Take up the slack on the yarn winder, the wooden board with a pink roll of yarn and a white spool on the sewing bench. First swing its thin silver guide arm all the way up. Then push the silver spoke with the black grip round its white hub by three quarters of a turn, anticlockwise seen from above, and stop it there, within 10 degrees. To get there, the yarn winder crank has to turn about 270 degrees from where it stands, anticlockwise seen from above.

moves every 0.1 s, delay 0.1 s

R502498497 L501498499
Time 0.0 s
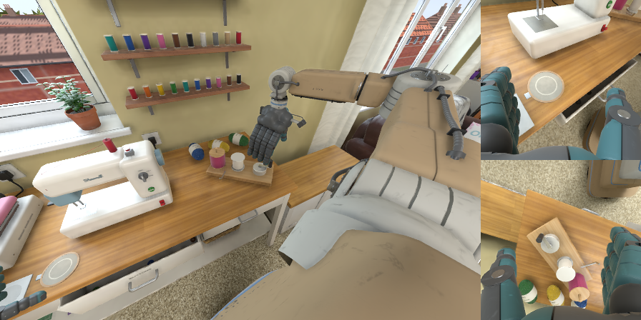C541 R535604392499600500431499427156t500404681i543593684m514593684r486593684l457593684e601533341 L339646268522557579597484484156t500597680i543407683m514407683r486407683l457407683e397600174

R501499497501497500500
R499501497501493500500 L500499498
R497503497502487499500
R495506498503481498500
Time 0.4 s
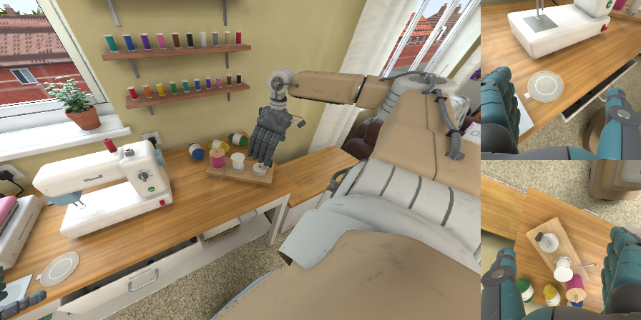C541 R534605392500600500437500423156t500404681i543593684m514593684r486593684l457593684e601534341 L339646268522557579597484484156t500597680i543407683m514407683r486407683l457407683e397601174

R493509498504474497500
R491513498505468497500
R489514499506465496500
R488514499506465495500
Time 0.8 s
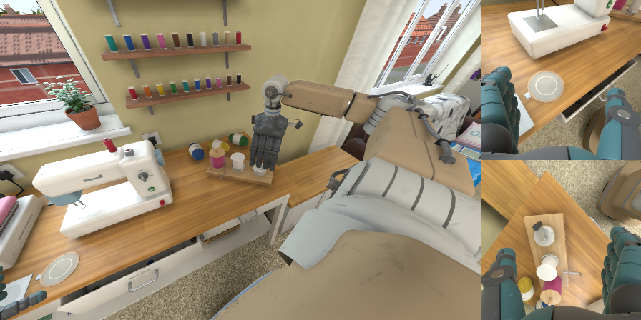C541 R530610392502600507474508404156t500404681i543593684m514593684r486593684l457593684e600546342 L339646268522557579597484484156t500597680i543407683m514407683r486407683l457407683e397600174

R488514499505466494500
R489515499505467494500
R488515499506467494500
R488514499506467493500
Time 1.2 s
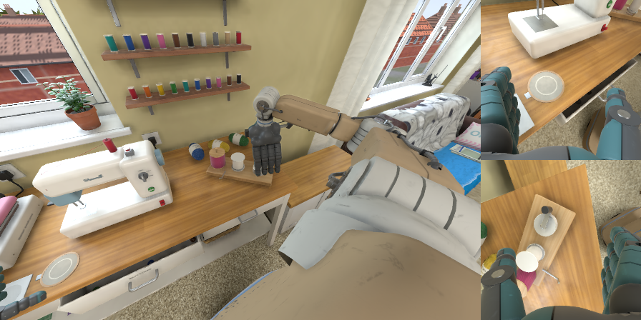C541 R525617393504598517526516405156t500404681i543593684m514593684r486593684l457593684e595562343 L340646268522557579597484484156t500597680i543407683m514407683r486407683l457407683e397600174

R489514499506468492500
R489515499506468492500
R489515499505469491500
R489515499505470490500
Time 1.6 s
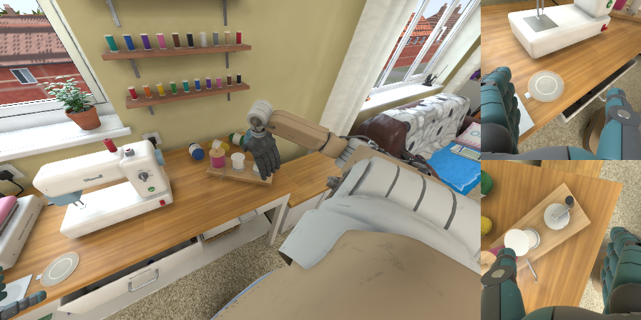C541 R520624393504596529570518431156t500404681i543593684m514593684r486593684l457593684e591576340 L340646268522557579597484484156t500597680i543407683m514407683r486407683l457407683e397600174

R488515500506471490500
R488515499506472490500
R490514499505475490500
R492511499505479491500
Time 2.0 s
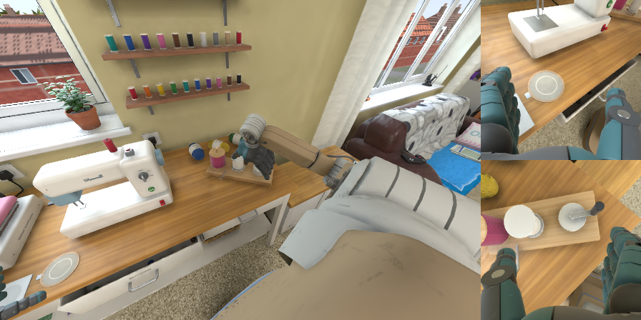C541 R514631394504592538595509469156t500404681i543593684m514593684r486593684l457593684e584591334 L340646268522557579597484484156t500597680i543407683m514407683r486407683l457407683e397600174

R494508499504485493500
R496505499503490495500
R498502500501494497500
hold
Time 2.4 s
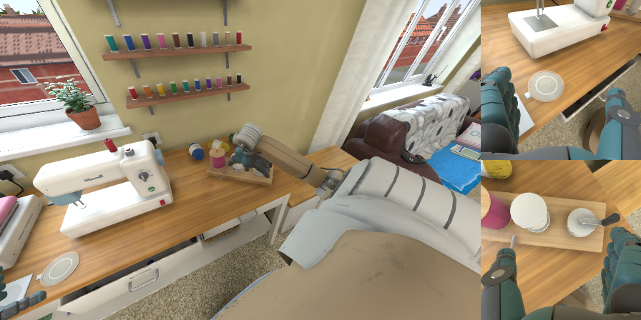C541 R511635394504590544599500490156t500404681i543593684m514593684r486593684l457593684e580600329 L340646268522557579597484484156t500597680i543407683m514407683r486407683l457407683e397600174

hold
R501499499
hold
Rt500489494i500503497m500503497r500503497l500503497
R501498499t500481489i500499499m500499499r500499499l500499499
Rt500479486i500497500m500497500r500497500l500497500
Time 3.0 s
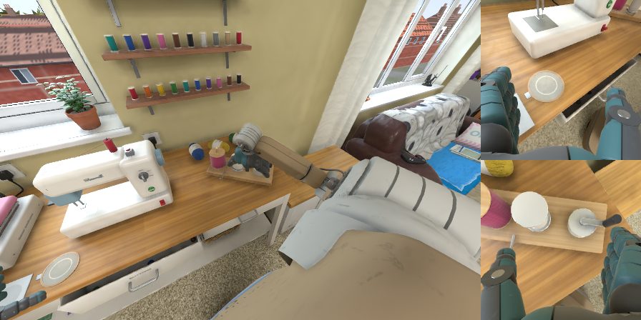C541 R511635394504590544600500491156t500403680i543593683m514593683r486593683l457593683e579600329 L340646268522557579597484484156t500597680i543407683m514407683r486407683l457407683e397600174

Rt500484489i500493502m500493502r500493502l500493502
Ri500493502m500493502r500493502l500493502
Ri500494501m500494501r500494501l500494501
Ri500495501m500495501r500495501l500495501
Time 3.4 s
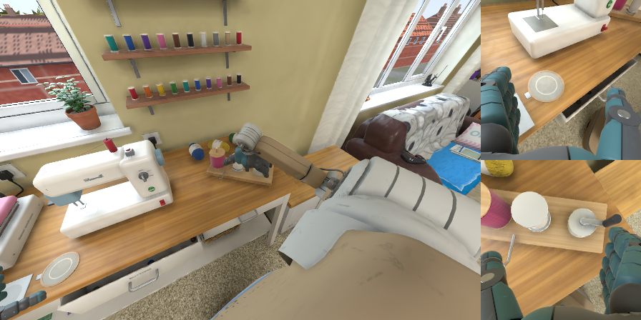C541 R511635394504590544600500491156t500384668i543588684m514588684r486588684l457588684e579600329 L340646268522557579597484484156t500597680i543407683m514407683r486407683l457407683e397600174

Ri500495501m500495501r500495501l500495501
Ri500495500m500495500r500495500l500495500
Ri500495500m500495500r500495500l500495500
Ri500495500m500495500r500495500l500495500
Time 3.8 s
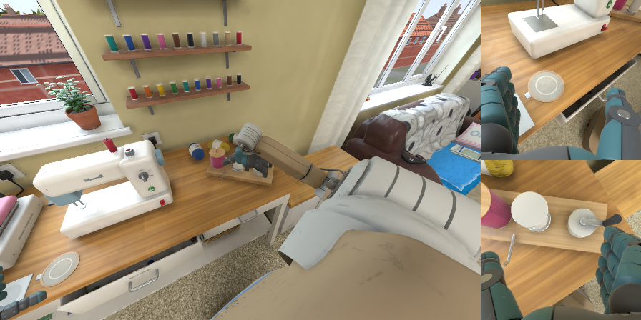C541 R511635394504590544600500491156t500382667i543581685m514581685r486581685l457581685e579600329 L340646268522557579597484484156t500597680i543407683m514407683r486407683l457407683e397600174

Ri500494500m500494500r500494500l500494500
Ri500494500m500494500r500494500l500494500
Ri500494500m500494500r500494500l500494500
Ri500494500m500494500r500494500l500494500
R502497499i500494500m500494500r500494500l500494500
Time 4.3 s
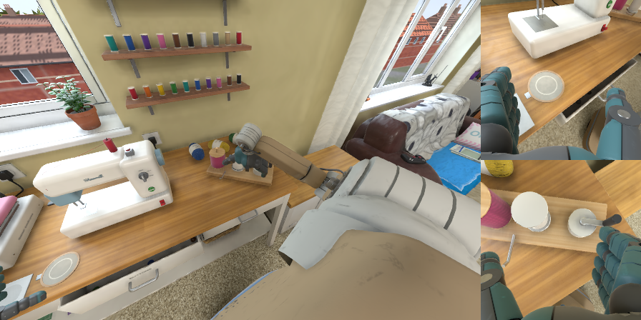C541 R511635394504590544600500491156t500382667i543574685m514574685r486574685l457574685e579600329 L340646268522557579597484484156t500597680i543407683m514407683r486407683l457407683e397600174

Ri500494500m500494500r500494500l500494500
Ri500495499m500495499r500495499l500495499
Ri500495499m500495499r500495499l500495499
Ri500496499m500496499r500496499l500496499
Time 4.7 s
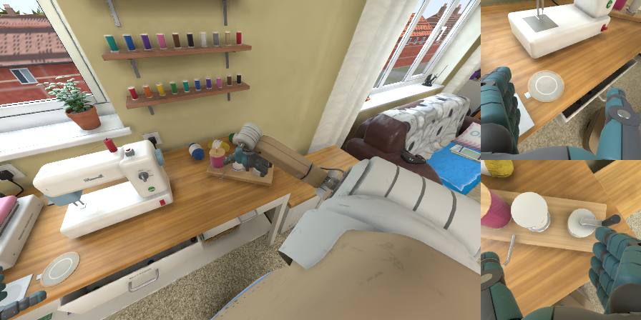C541 R511635394504590544600500491156t500382667i543567684m514567684r486567684l457567684e579600329 L340646268522557579597484484156t500597680i543407683m514407683r486407683l457407683e397600174

hold
R500502497499500500500
R499507495496501498500i500499500m500499500r500499500l500499500
R499515494491502496500
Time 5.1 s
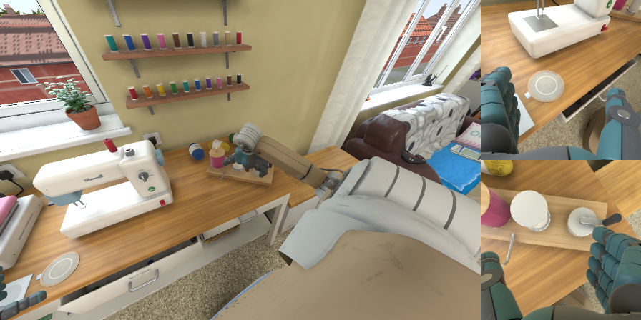C541 R511637393505591541599499490155t500382667i543563684m514563684r486563684l457563684e577601328 L340646268522557579597484484156t500597680i543407683m514407683r486407683l457407683e397600174

R497522492487502495500
R497528492485503494500
R498530492485503494500
R499530495485502494500
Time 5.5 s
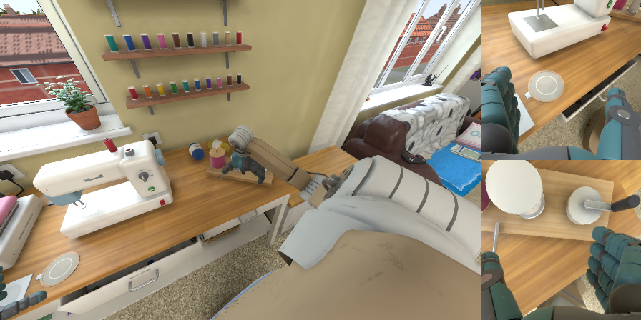C541 R510647390514596524599489488155t500382667i543563684m514563684r486563684l457563684e568605329 L340646268522557579597484484156t500597680i543407683m514407683r486407683l457407683e397600174

R499529497485502494500
R496526500488502495500
R492523501492501498500
R490517502496500501500
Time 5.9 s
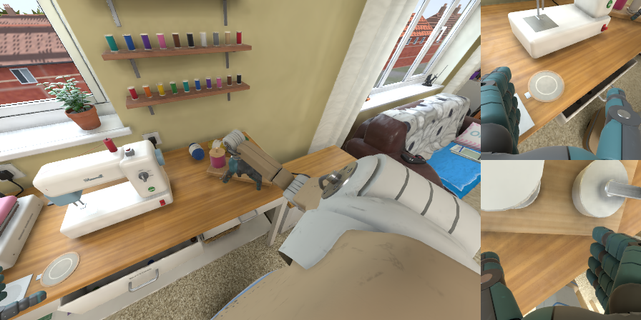C541 R509660390523597504597478488155t500382667i543563684m514563684r486563684l457563684e555607330 L340646268522557579597484484156t500597680i543407683m514407683r486407683l457407683e397601174

R490511502499500503500
R492508502501500506500
R493509501502500509500t500501501
R494510501502500509500t500504503i500497500m500497500r500497500l500497500
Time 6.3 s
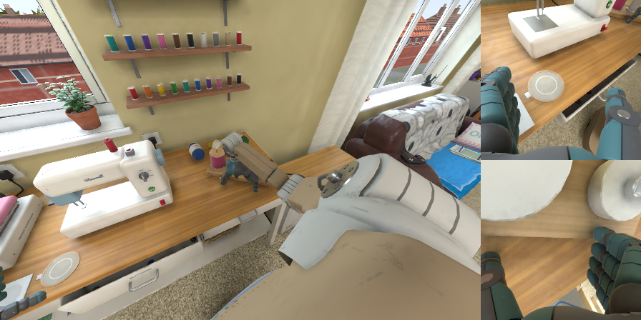C541 R505664391520598502597481488155t500384668i543565683m514565683r486565683l457565683e550608331 L340646268522557579597484484156t500597680i543407683m514407683r486407683l457407683e397601175

R495511501t500506505i500494501m500494501r500494501l500494501 L501499503
Ri500490501m500490501r500490501l500490501
Rt500501500i500486501m500486501r500486501l500486501
Rt500495497i500485501m500485501r500485501l500485501 L502498500
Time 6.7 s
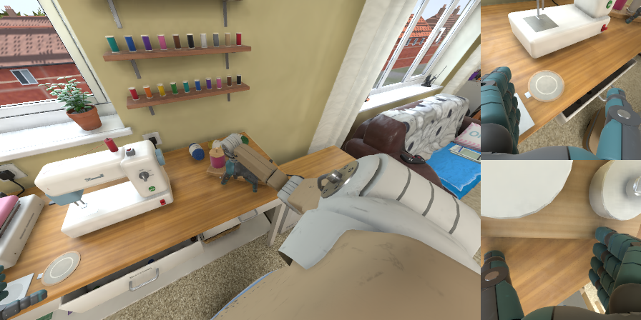C541 R504665392519598505597482486152t500389672i543567683m514567683r486567683l457567683e550608331 L339646269522557579597484484156t500597680i543407683m514407683r486407683l457407683e397601177

R498509499497497509500t500493495i500484501m500484501r500484501l500484501
R497507498497497511500t500493495i500485500m500485500r500485500l500485500
R497506499497498513500i500486500m500486500r500486500l500486500
R495505500498498515500t500494495 L501498501
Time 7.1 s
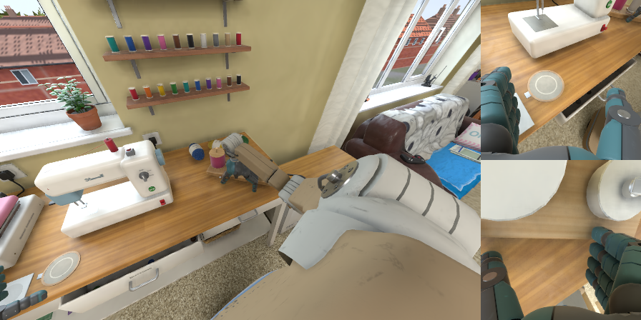C541 R505664392518598505598483486149t500385669i543560683m514560683r486560683l457560683e551608331 L339646269522557579597484484156t500597680i543407683m514407683r486407683l457407683e397601176

R494504500498499517500t500493494i500491501m500491501r500491501l500491501
R493504500499499518500t500491493i500495502m500495502r500495502l500495502
R493504500499500519500i500499502m500499502r500499502l500499502
R493504501500501519500t500496497i500501502m500502502r500502502l500502502
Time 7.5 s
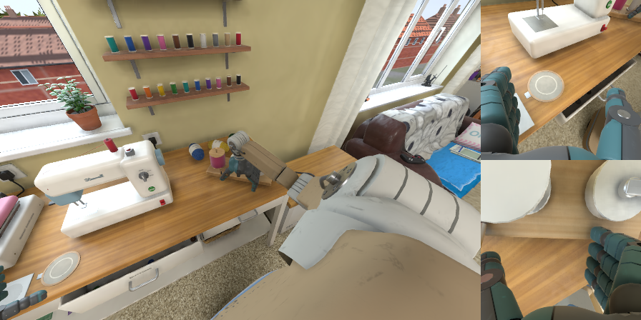C541 R504662393507600507599495484152t500382667i543560684m514560684r486560684l457560684e558606332 L339646269522557579597484484156t500597680i543407683m514407683r486407683l457407683e396600177

R494505502500503519500
R495506502500504518500
R496507503499505517500
R496507503499506516500t500505504i500498498m500498498r500498498l500498498
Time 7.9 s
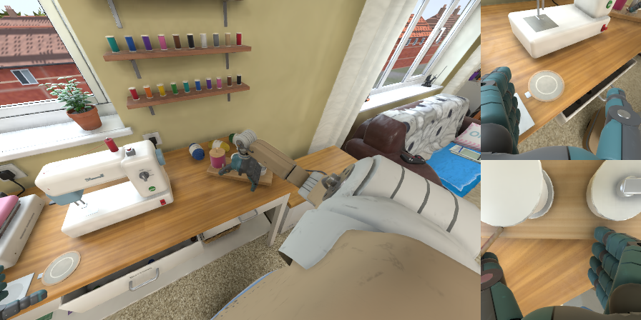C541 R503659395494599511597508477156t500380665i543566685m514566685r486566685l457566685e567604332 L339646269523557579597484484156t500597680i543407683m514407683r486407683l457407683e397600177

R496508504499507515500t500509507i500499498m500499498r500499498l500499498
R496509504499507514500t500512509i500499498m500499498r500499498l500499498
R497509503499506512500t500511507i500493499m500494499r500494499l500494499
R497509501499505511500t500506505i500487501m500487501r500487501l500487501
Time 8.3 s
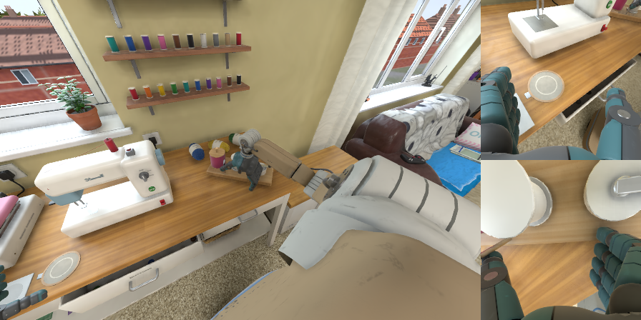C541 R503658397487598513592517466155t500388672i543569682m514569682r486569682l457569682e571602332 L339646269523557579597484484156t500597680i543407683m514407683r486407683l457407683e397601177

R497509500499504510500t500499499i500485501m500485501r500485501l500485501
R499510500
Rt500486489i500498502m500498502r500498502l500498502
Rt500483487i500498503m500498503r500498503l500498503
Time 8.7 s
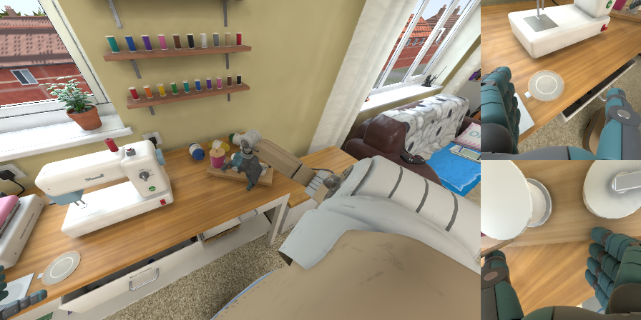C541 R502658397486598514591518464145t500389672i543560682m514559682r486559682l457559682e572602332 L339646269522557579597484484156t500597680i543407683m514407683r486407683l457407683e397601177

Rt500483486i500498503
R500506499t500489491i500499502m500499502r500499502l500499502
R499499496t500498499i500501501m500501501r500501501l500501501
R500487493499502508500t500507506i500503500m500503500r500503500l500503500
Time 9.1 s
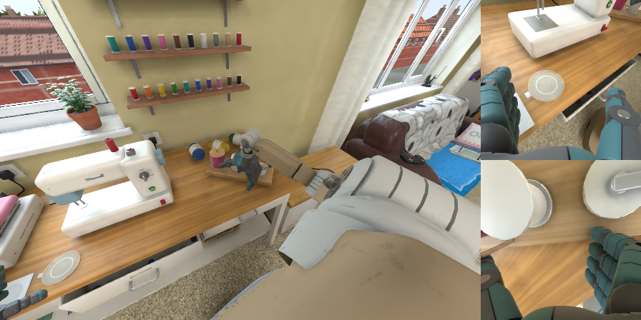C541 R502657397486598514591519463156t500375661i543561685m514561685r486561685l457561685e572602332 L340646269522557579597484484156t500597680i543407683m514407683r486407683l457407683e397601176

R503472490499504506500t500510509i500503498m500503498r500503498l500503498
R510459492499508503500t500508506i500502498m500502498r500502498l500502498
R517455498498512500500t500503503i500500499m500500499r500500499l500500499
R522459505498515499500
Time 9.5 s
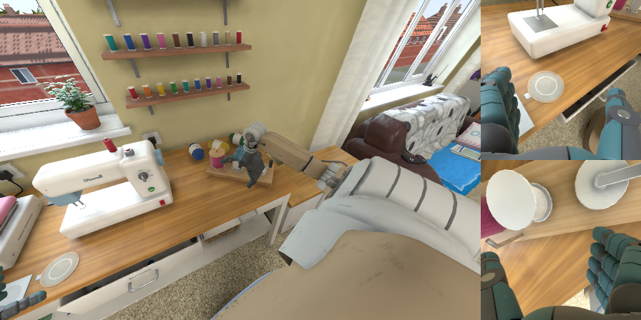C541 R504645393483597514587522455155t500383667i543563683m514563683r486563683l457563683e580595333 L340646268523557579597484484156t500597680i543407683m514407683r486407683l457407683e397601174

R525465511498516498500t500499499
R528472514497517497500t500499499
R530478515497517497500
R532484513498517497500
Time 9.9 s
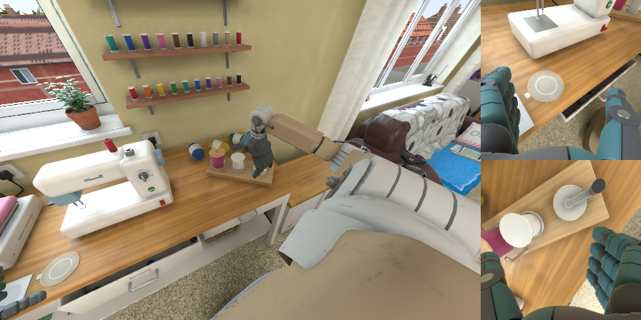C541 R515632398490599514574517434154t500382667i543563684m514563684r486563684l457563684e587581339 L340646268522557579597484484156t500597680i543407683m514407683r486407683l457407683e397600174

R534489511498516497500
R534492510498516497500
R533495509498516497500
R528497507499514497500
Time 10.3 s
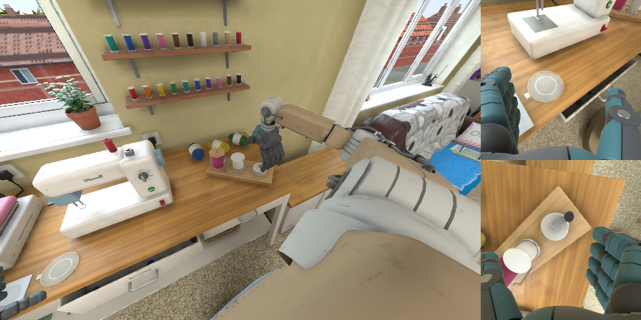C541 R529628404497599512556512418155t500382666i543563684m514563684r486563684l457563684e593570341 L340646268522557579597484484156t500597680i543407683m514407683r486407683l457407683e397601174

R521498504499511497500
R512498501499506498500
R505498499500502499500 L500499498
hold
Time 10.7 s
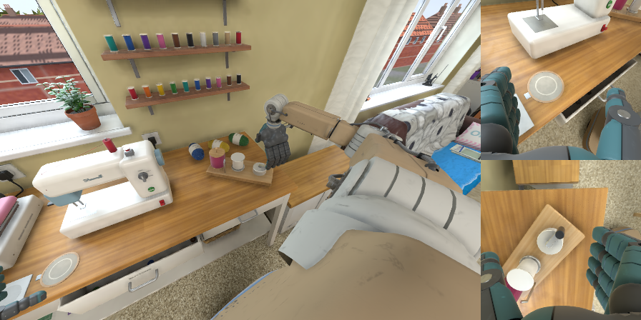C541 R536628406502599510544508411155t500382666i543563684m514563684r486563684l457563684e595566341 L340646268522557579597484484156t500597680i543407683m514407683r486407683l457407683e397600174

hold
hold
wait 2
R500498497
hold
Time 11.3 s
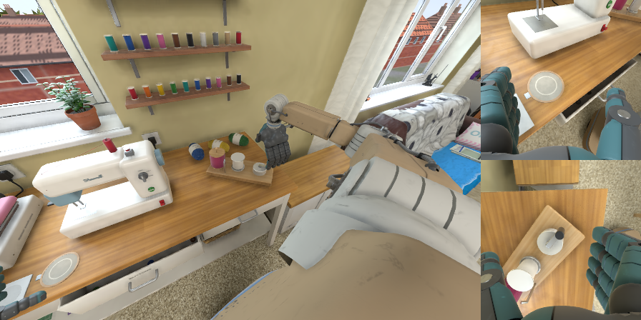C541 R536628406502599511544509411155t500382666i543563684m514563684r486563684l457563684e595566341 L340646268522557579597484484156t500597680i543407683m514407683r486407683l457407683e397600174

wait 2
Rt500509507i500497502m500497502r500497502l500497502
Rt500542523i500490506m500490506r500490506l500490506
Rt500587527i500469512m500469512r500469512l500469512
Rt500626511i500460510m500460510r500460510l500460510
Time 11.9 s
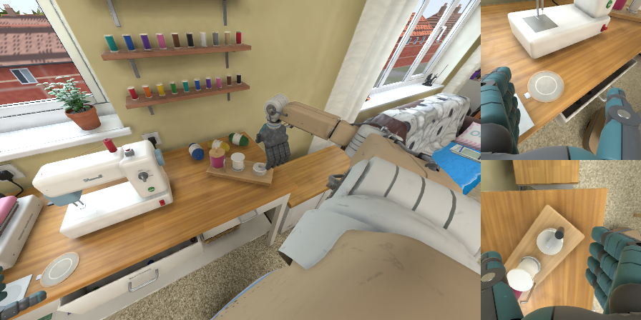C541 R536628406502599511544509411144t500390672i543560686m514560686r486560686l457560686e595566341 L340646268522557579597484484156t500597680i543407683m514407683r486407683l457407683e397600174

R500498498t500637480i500466506m500466506r500466506l500466506
hold
Ri500492500m500492500r500492500l500492500
Rt500534479i500491499l500491499
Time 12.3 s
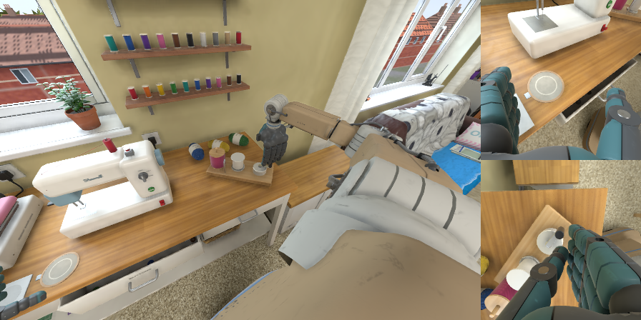C541 R536628406502599510544508411000t500511685i543524696m514524696r486524696l457524696e595566341 L340646268522557579597484484156t500597680i543407683m514407683r486407683l457407683e397600174

Rt500527482m500493500r500493500
R503499501t500528481m500493500r500493500
R507500504t500527482i500487498l500487498
R506500503t500528480i500487498m500495500r500495500l500487498
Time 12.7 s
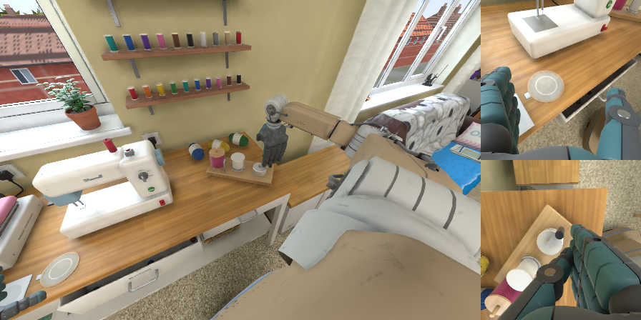C541 R537628407502599511544509411000t500515683i543528697m514528697r486528697l457527697e595566341 L340646268522557579597484484156t500597680i543407683m514407683r486407683l457407683e397600174

Rt500529479
Rt500528479
Rt500529478m500496500r500496500
R503502502t500530477m500497500r500497500
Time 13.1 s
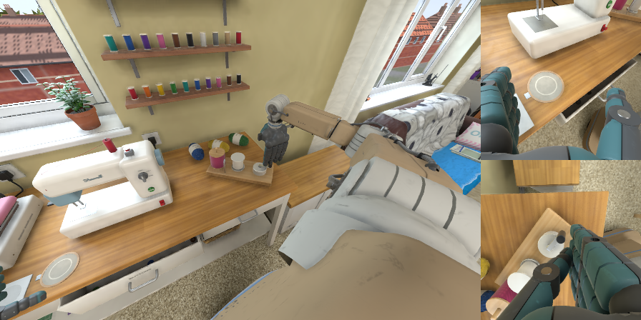C541 R538629408502599510544509411000t500514683i543527697m514527697r486527697l457527697e595566341 L340646268522557579597484484156t500597680i543407683m514407683r486407683l457407683e397600174

R507507508t500527479m500492499r500492499
R507512509t500530476m500488498r500488498
R505513507500500500500t500527478m500490499r500490499
R502512504m500490499r500490499
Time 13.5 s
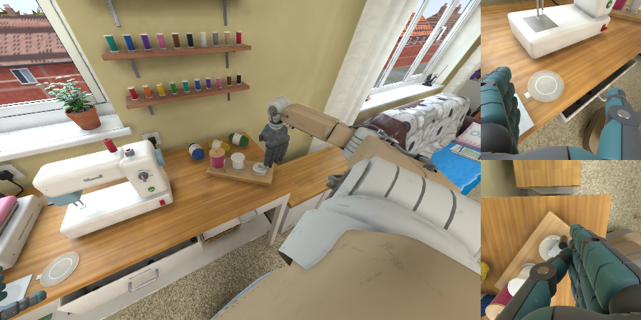C541 R540633411502599510544508411000t500514682i543526697m514526697r486526697l457526697e593569341 L340646268522557579597484484156t500597680i543407683m514407683r486407683l457407683e397600174

R501510502t500528477m500491499r500491499
R501511504500496499500t500529476m500496499r500496499
R501513509500491499500t500528476m500490499r500490499
R501513514500486499500t500530474
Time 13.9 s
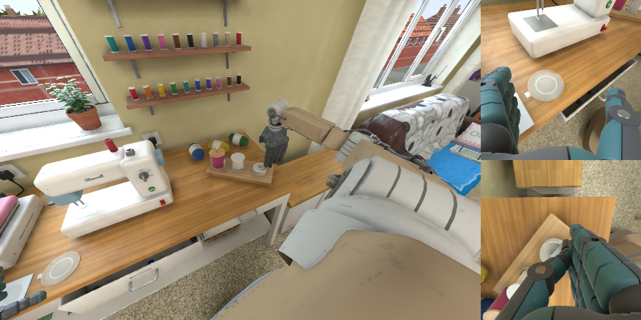C541 R540635414502600510547508412000t500515680i543526697m514526697r486526697l457526697e590573343 L339646269522557579597484484156t500597680i543407683m514407683r486407683l457407683e397601176

R499513516500483499500t500533471m500490499r500490499
R497512516501482499500t500536469m500491499r500491499
R495512515501482499500t500533471
R492512513501482499500t500532472m500491499r500491499
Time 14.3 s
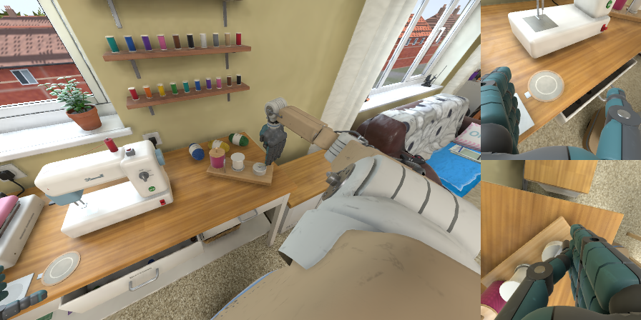C541 R539636420503600509566505425000t500517679i543527697m514527697r486527697l457527697e583575346 L339646269522557579597484484156t500597680i543407683m514407683r486407683l457407683e397601176

R490511512501482500500m500492499r500492499
R489511510502482502500
R487511509503482503500m500492499r500492499
R486511506504482504500m500493499r500493499
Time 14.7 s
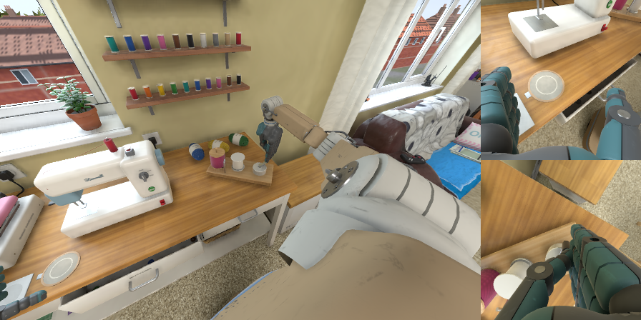C541 R536636426502599510584504446000t500517678i543528697m514528697r486528697l457528697e576577349 L339646269522557579597484484156t500597680i543407683m514407683r486407683l457407683e397600176

R485511504504482504500 L502498500
R484511501504482505500m500493499r500493499
R483511499504482506500m500492499r500492499
R485511497505482506500m500490499r500490499
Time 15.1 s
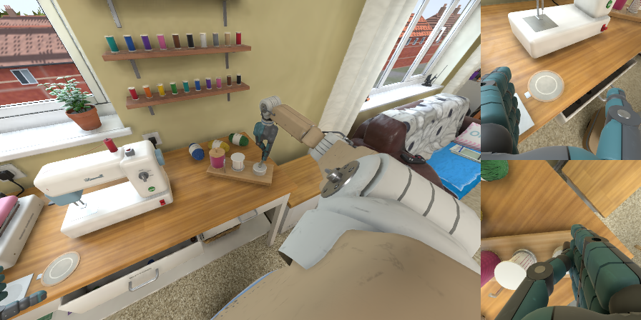C541 R530636429496599515595508471000t500518678i543528697m514528697r486529697l457528697e575578349 L339646269522557579597484484156t500597680i543407683m514407683r486407683l457407683e397601176

R486512495505482505500t500531473
R486512493505482505500
R486512491504482506500m500492499r500492499
R487513489504482505500m500494499r500494499
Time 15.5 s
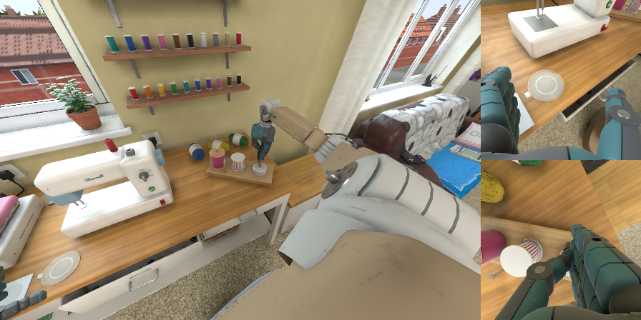C541 R523635428487597520599514499000t500518678i543529697m514529697r486529697l457529697e578578347 L339646269522557579597484484156t500597680i543407683m514407683r486407683l457407683e397601176

R487513488504482505500
R489513486504482504500t500531473m500491499r500491499 L501498500
R490513484504483503500m500489499r500489499
R492514484503483502500m500490499
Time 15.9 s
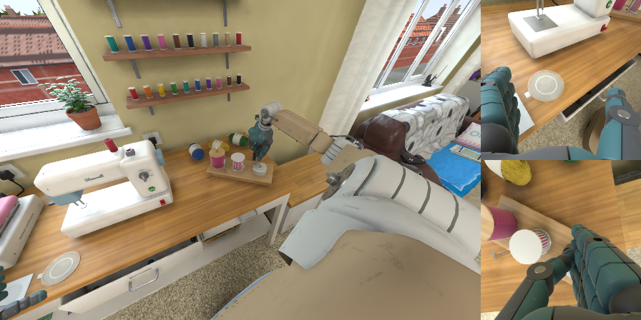C541 R517635424477595523594516530000t500519677i543529697m514530697r486530697l457529697e584579344 L339646269523557579597484484156t500597680i543407683m514407683r486407683l457407683e397601176

R495514485503482501500r500490499
R497514486502482500500t500530474m500489499r500489499
R498514486502482499500m500491499r500491499
R499514486502483499500t500530475
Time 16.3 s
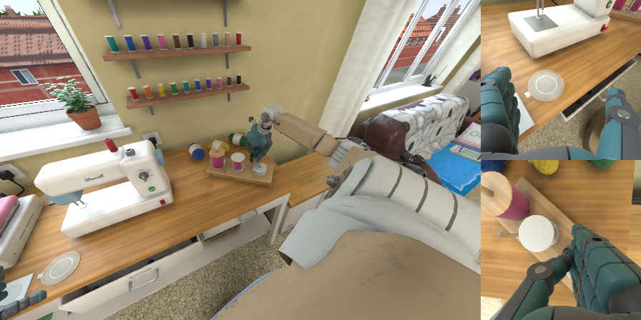C541 R514635419473593523585512552000t500519677i543530698m514530698r486530698l457530698e587579342 L339646269523557579597484484156t500597680i543407683m514407683r486407683l457407683e397600176

R500514486502483498500m500499500r500499500
R501513486502482498500t500529476
R502513486502482498500t500529477m500499500r500499500
R503513486502483497500m500499500r500499500
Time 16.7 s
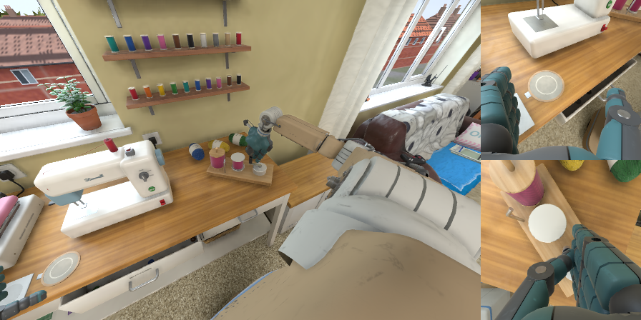C541 R513636414472593523566501575000t500520677i543531698m514531698r486531698l457531698e591578340 L339646269523557579597484484156t500597680i543407683m514407683r486407683l457407683e397600176

R504513485502483497500
R506512485502483497500t500528478m500498499r500498499
R507512485501483497500
R508512486501483497500t500528479m500496498r500496498
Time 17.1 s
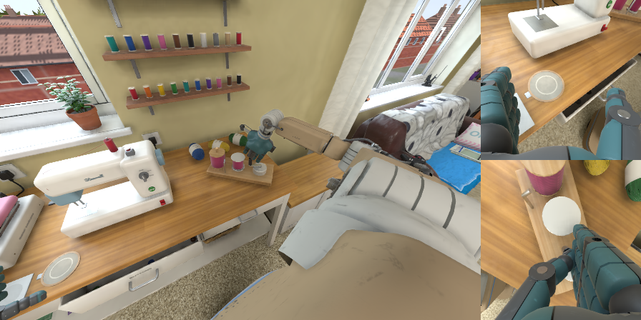C541 R514636410471593524547492588000t500521677i543532698m514532698r486532698l457532698e594577338 L339646269522557579597484484156t500597680i543407683m514407683r486407683l457407683e397600176

R509511486502483496500t500527479i500486499m500494498r500494498l500486499
R511511486502483496500t500526480i500487499m500494497r500494497l500487499
R512510487501483496500
R514510488501484495500m500493497r500493497
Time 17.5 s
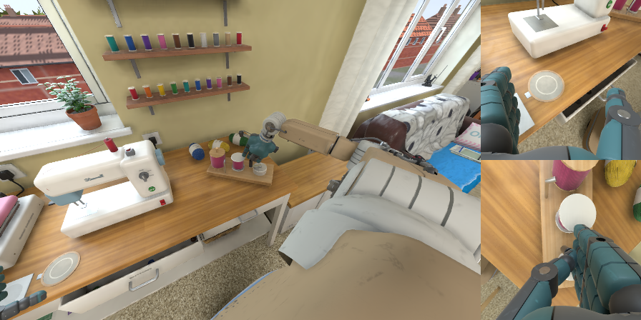C541 R515637406470593524522482596000t500523677i543533697m514534697r486534697l457533697e598574336 L340646268523557579597484484156t500597680i543407683m514407683r486407683l457407683e397601175

R514510489501484494500
R515509489500484493500t500525481
R513507489500483493500
R513506491499484492500t500524481m500492496r500492496
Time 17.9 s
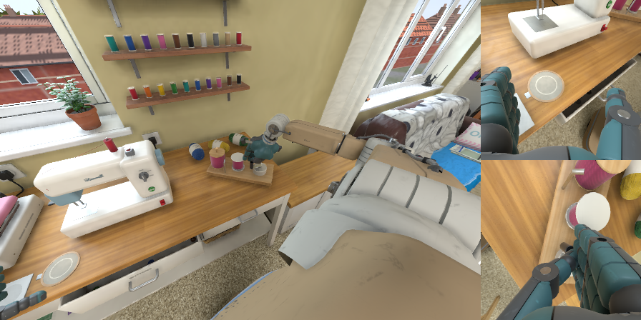C541 R518638402472593522495476597000t500524677i543535697m514535697r486535697l457535697e601571335 L340646268522557579597484484156t500597680i543407683m514407683r486407683l457407683e397601175

R514506492498484491500t500524482m500491496r500491496
R514506493498484490500t500523482
R515505493498484490500m500490496r500490496
R517505494497484490500t500526478m500489496r500489496
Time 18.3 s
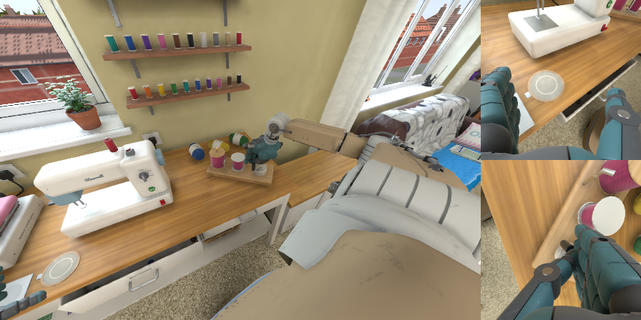C541 R522638399478596518469475592000t500525677i543535697m514535697r486535697l457535697e602570335 L340646268522557579597484484156t500597680i543407683m514407683r486407683l457407683e397601175

R517505496497484491500t500523481m500489497r500489497
R516506497498486492500t500522481
R514506498498489494500t500518485m500490498r500490498
R512506499498494496500t500514488m500490497r500490497
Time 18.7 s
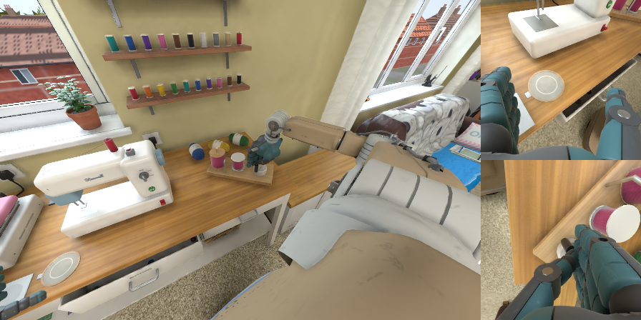C541 R526638398485598515445479581000t500525677i543535697m514535697r486535697l457535697e601569336 L340646268522557579597484484156t500597680i543407683m514407683r486407683l457407683e397601175

Rt500517486
Rt500520483m500491498r500491498
Rt500523481m500491497r500491497
R507506500498501498500t500525479
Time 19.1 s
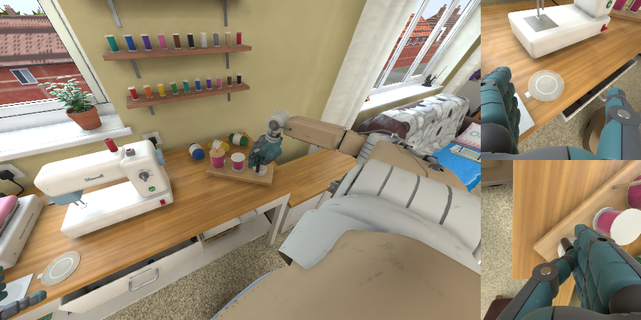C541 R528638398486598514440481577000t500524677i543534697m514534697r486534697l457534697e601568336 L340646269522557579597484484156t500597680i543407683m514407683r486407683l457407683e397601175

R510506500498496497500t500528477
R513506500499491496500
R513506500499492496500t500526479
Rm500491496r500491496
